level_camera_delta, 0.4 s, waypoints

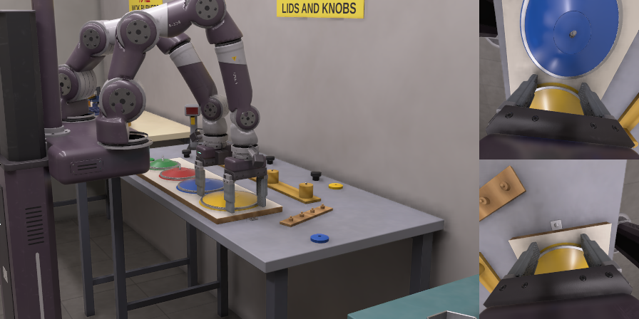R 13 482 1511, 1 100 -1, -86 0 -51, 81. L -67 482 1649, -1 100 1, 86 0 50, 81. Base. Camera 512, 0 24 97, 100 1 0

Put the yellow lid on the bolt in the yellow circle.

R502497497502501500499 L499496503498501499499 B500500500
